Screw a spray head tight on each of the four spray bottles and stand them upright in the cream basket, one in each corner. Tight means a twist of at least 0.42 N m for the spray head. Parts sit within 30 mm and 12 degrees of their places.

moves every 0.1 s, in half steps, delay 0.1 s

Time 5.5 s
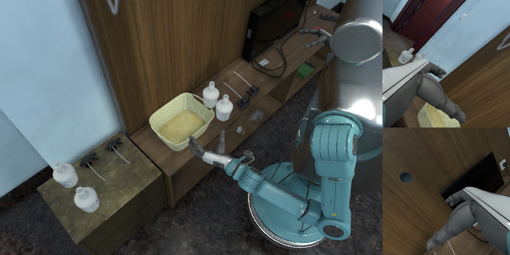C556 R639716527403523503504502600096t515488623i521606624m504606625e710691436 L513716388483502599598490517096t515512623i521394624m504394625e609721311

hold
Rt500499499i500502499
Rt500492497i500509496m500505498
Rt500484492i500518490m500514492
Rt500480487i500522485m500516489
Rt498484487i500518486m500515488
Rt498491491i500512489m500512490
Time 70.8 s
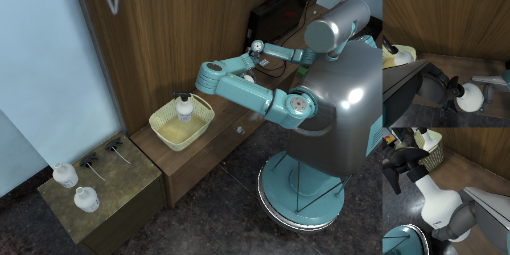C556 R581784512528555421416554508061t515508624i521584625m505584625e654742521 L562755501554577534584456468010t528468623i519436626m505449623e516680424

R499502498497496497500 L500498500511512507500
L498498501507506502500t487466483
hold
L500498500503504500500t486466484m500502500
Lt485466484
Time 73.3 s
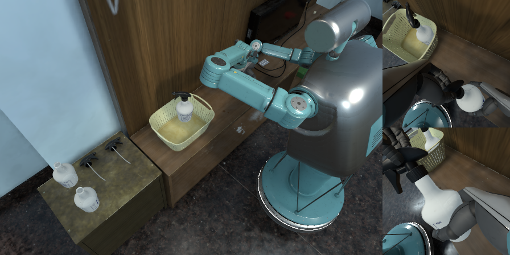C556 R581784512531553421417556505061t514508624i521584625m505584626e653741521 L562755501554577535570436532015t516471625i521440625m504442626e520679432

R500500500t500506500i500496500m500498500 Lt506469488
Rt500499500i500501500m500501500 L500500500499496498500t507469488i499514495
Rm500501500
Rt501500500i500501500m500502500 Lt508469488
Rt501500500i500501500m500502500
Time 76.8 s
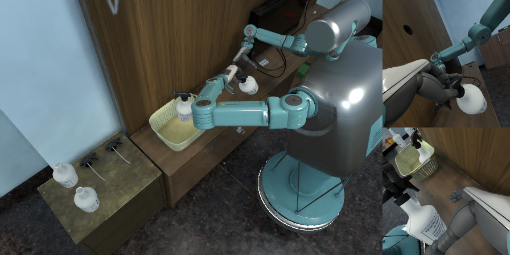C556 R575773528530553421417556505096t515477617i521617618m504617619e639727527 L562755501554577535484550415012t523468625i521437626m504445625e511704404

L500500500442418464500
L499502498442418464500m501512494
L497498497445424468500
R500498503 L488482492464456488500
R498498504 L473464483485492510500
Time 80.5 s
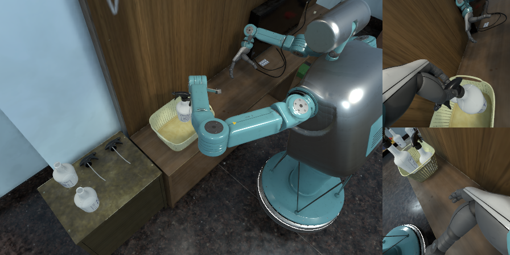C556 R574772528530553421417555505096t515477617i521617618m504617619e639726527 L508745460502600503508503400012t523468625i521437626m503445625e515683365

L500558500
L502548499
L500536500
L500528500
L500524500
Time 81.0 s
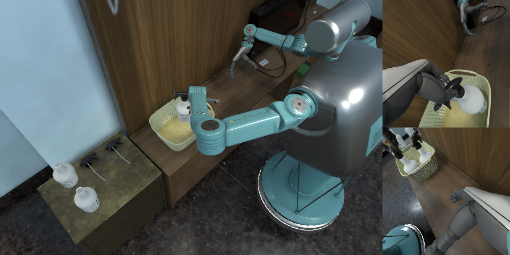C556 R574772528530553421417555505096t515477617i521617618m504617619e639726527 L508758461502600503508503400012t523468625i521437626m503445625e513686367

L502520499
L500512500
Lt498478492i499514495m502509495
L500502500t499493498i500505499m501503499
L500500500t500501500i500499500m499500500
Lt500501500m499499500
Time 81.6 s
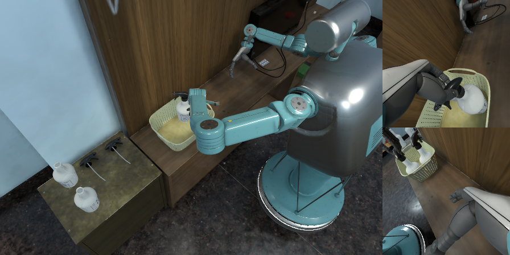C556 R574773528530553421417555505096t515477617i521617618m504617619e639726527 L508761461501600503508503400015t523470625i521437626m503444626e513687369

L500500497t500501500i500498500m499498500
Lt500501500i500498500m500497500
Lt498505500i500495500m500493500
Lt495509499i500491499m501486499
Lt494507500m501488500
Lt495504500i500497500m501492500
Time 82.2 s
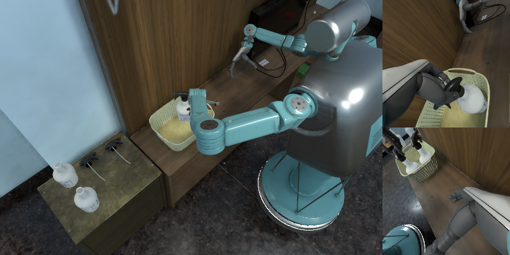C556 R574772528530553421417555505096t515477617i521617618m504617619e639726527 L508761460501600503508503400028t521475625i521430626m503435625e513687368

Ri500499501m500498501 Lt497500500i500501500m501498500
Rt501507503i500493504m500493504 L500478500t498505500i500497500m501494500
R497498497501498502500t500512506i500488507m500488506 L500448500t499510500i500490500m500489500
R487484487507496505500i500488506m500488504 L498444501505492493500t499515500i500485500m500485500
R474470472515494509500t500506503i500487504m500488502 L494460499513484484500t499517500i500483500m500483500
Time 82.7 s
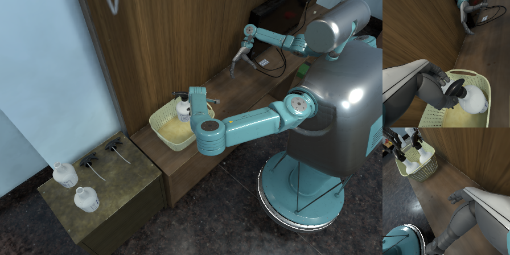C556 R574772528531554421417555505096t515483620i521611622m504610623e639727527 L508756460501600503508503400046t516483625i521423626m504423625e514686367

R467464463517490512500t500507502i500489502m500489501 L490476500516478479500t500518500i500483500m500483500
R467462463519488513500t500509501i500491500m500487500 L489482499517476476500t500518499i500484499m500483500
R465464464519488513500i500489500m500488500 L487486500519474476500t500513498i500488498m500487500
R468464464520488515500t500507500i500489500m500488500e496496501 L484488500519474476500
R468464461520486515500t500510500i500489500m500488500 L484488500519476476500
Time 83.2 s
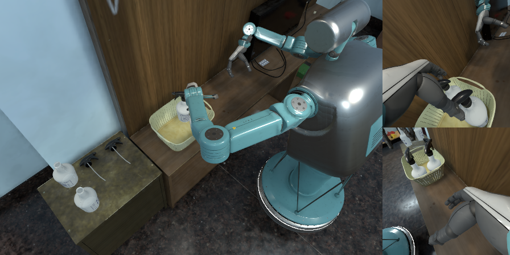C556 R566764520531568434411545505079t515497624i521592625m504590625e640728526 L506749461517597519529514405096t515510624i521396625m504396626e516687360

R470464463523486515500t500513500i500489500m500489500 L486488501519476476500
R470462460523484515500t500512500i500496500m500495500 L486490501521474478500
R470462460523484515500t500512500i500495500m500497500 L484490500521474478500
R471464462524482517500t501503500i500496500m500498500 L484490500521476478500
R473464460524482517500t500499500i500499500m500499500 L486490501521476478500
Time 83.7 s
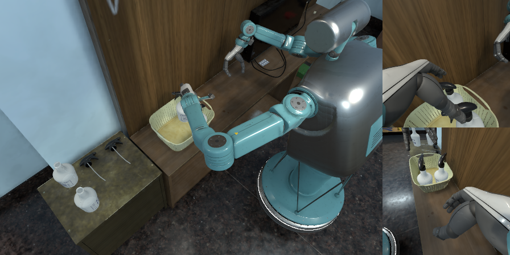C556 R558755510528584454405531500050t515513624i521579626m504577625e636726525 L502745462530586542554521418096t515513623i521395625m504394626e519689355

R471466459524480517500t500503500i500499500 L488488502521476478500
R473466460525480518500t500508499i500495499m500498499 L487488500521476478500
R475468463524482517500t500501500i500499500m499500500 L487488500519478479500
R480474470519484513500t500501500m500501500 L493490501516482482500
R488484479512490508500 L496492501510490490500
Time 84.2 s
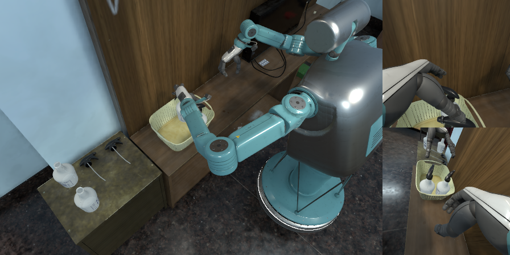C556 R550746501519596479402517489041t515518624i521574625m504575625e631723523 L499741463534569564574522437096t515513623i521395625m504393626e521691352

R495492491 L498496501505496496500
hold
hold
hold
Lt500501500i500496499
Lt500508497i500489495m500494497
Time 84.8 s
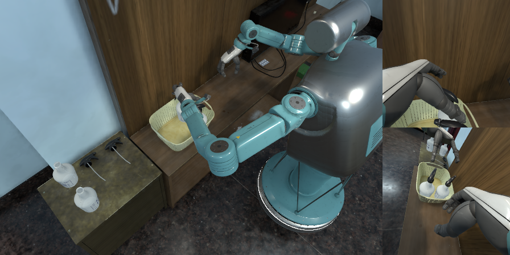C556 R549744498516598485402514485043t515518624i521575626m504576625e629722522 L498740463534564569578521442096t515513623i521395625m504393626e521691352

Lt498515492i500482489m500486491
Lt499520486i500481486m500482487
Lt502516486i500485487m500483486
Lt502509491
Lt500503496
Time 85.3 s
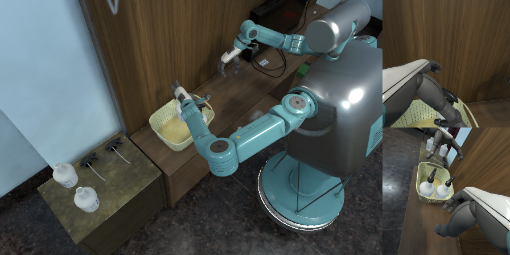C556 R549744498516598485402514485043t515518624i521575626m504576625e629722522 L498740463534564569578521441096t515533610i521374610m504375613e521691352

hold
hold
B500503501
B502509503
B504517505
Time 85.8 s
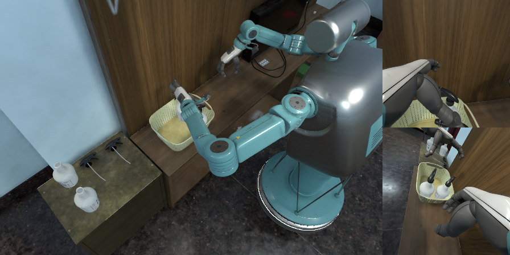C556 R548744498516598485402514485043t515518624i521575626m504576625e629722522 L498740463534564569578521442096t515536606i521370607m504370608e521691351

B506525507
B508533508
B510540510
B511546513
B512551515
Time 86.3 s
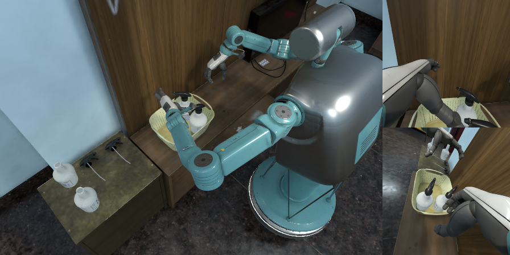C556 R529744486517598485403514482043t515518624i521575626m504576625e612722514 L480740449532564570580521444096t515536606i521370607m504370608e509691340

B513556515
B514560516
B515563518
B515565519
B515567518
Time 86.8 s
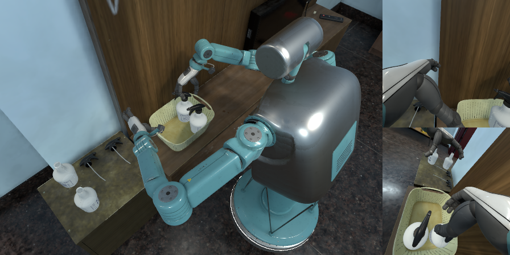C556 R494744461518598487404514476043t515518624i521575626m504576625e576722495 L448740422527564572584521449096t515536606i521370607m504370608e484691316

B515567518
B515567518
B515565518
B515562518
B514559517
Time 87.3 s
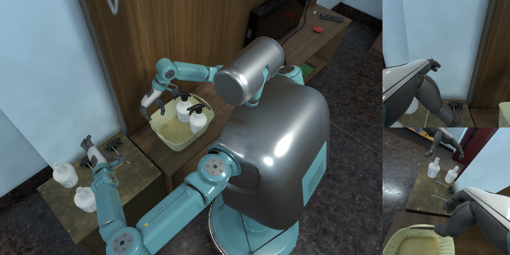C556 R458744431519598488406514469043t515518624i521575626m504576625e537722471 L414740388522564574587521455096t515536606i521370607m504370608e458691285

B513555515
B512550514
B510544512
B509538510
B508531509
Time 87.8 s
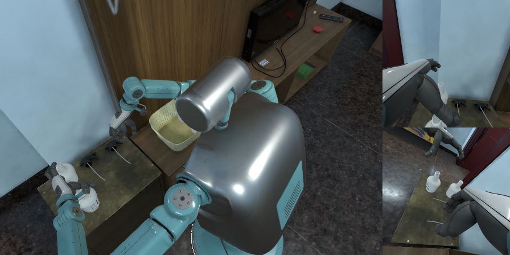C556 R431744406519597489408514464043t515518624i521575626m504576625e506722449 L390740361518564575589521460096t515536606i521370607m504370608e438691259

B506523507
B504515504
B502508502
hold
hold
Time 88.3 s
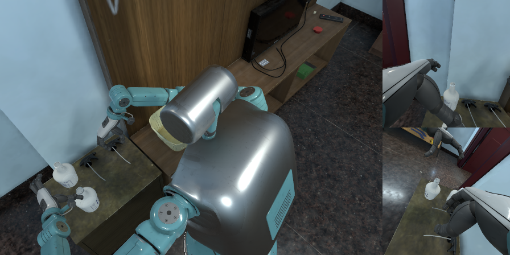C556 R422744398520598489408514462043t515518624i521575626m504576625e494722440 L381740352517564575590521462096t515536606i521370607m504370608e431691249

hold
hold
hold
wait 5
Le503504500
hold
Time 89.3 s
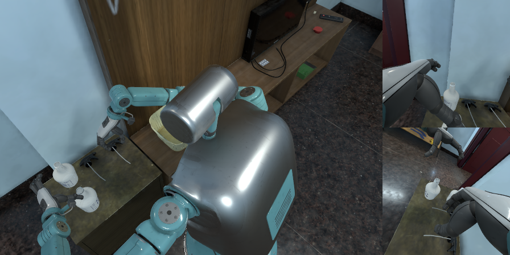C556 R422744398519598489408514462043t515518624i521575626m504576625e494722440 L382740352517564575590521462096t515536606i521370607m504370608e431691249

Le503504500
Le501502502
Le501502502
Le502510499
Re502498499
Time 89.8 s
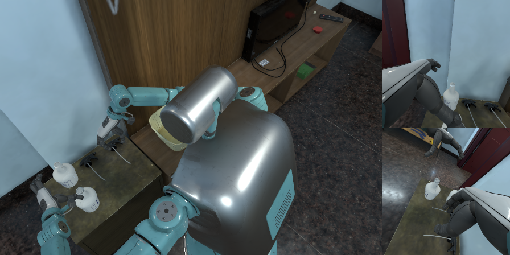C556 R422744398519598489408514462043t515518624i521575626m504576625e494722441 L382740352517564575590521462096t515536606i521370607m504370608e431691249

Le506510498
Le506512498
Le506522495
Le508524494
Le508524494
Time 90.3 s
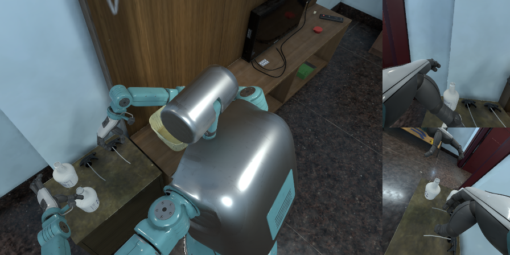C556 R422744398520597489408514462043t515518624i521575626m504576625e495722440 L382740352517564575590521462096t515536606i521370607m504370608e431692249

Le509524495
Le509528495
Le511532494
Le512540493
Le516548492
Le521562491
Le527578488
R500506503501498502500 L502508499502498499500t500497504i500504504m500503504e503506500
R495528512506494508500 L502530493506496492500t500491508i500510508m500509508
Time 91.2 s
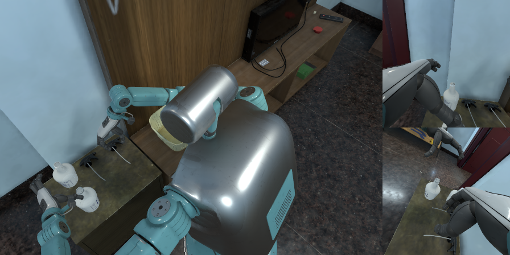C556 R422744398519598489408514462043t515518624i521575626m504576625e495722440 L382740352517564575590521462096t515536606i521370607m504370608e431692249

R489550524513490513500e518524509 L501556486513492487500t500489509i500512510m500512510e501522502
R485566535517488517500e533512506 L499578477517492483500t500490507i500512509m500513509e513548497
R485566538519484523500 L509584467522492482500t501493505i500505504m500506504e551604484
R483580542521484522500 L505626449521486475500t501495503i500505503m500505503e552628491
R477578547519484520500 L499662423526478468500t500496502e558626489
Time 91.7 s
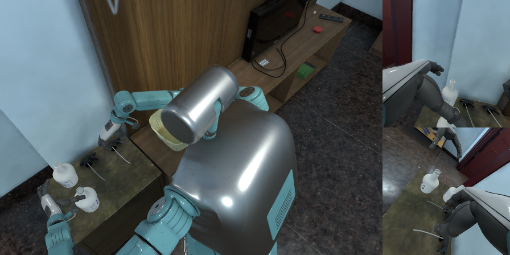C556 R419756405507600502411507455043t515518624i521575626m504576625e500727443 L383747352518555581592519466096t515523617i521384618m504385620e431697249

R476564546518484522500 L502668398527472467500t500502499i500505502e577630486
R474564547518484522500 L510664399527472470500t500507495i500501500e587632493
R472570548519482523500 L516636428522478477500t500501499e582618508
R474568547518484522500 L514592470519484485500t500494502i500502501m500502500e566598524
R478558536514488517500 L510558502514488491500t500484506i500509503m500505501e552580532
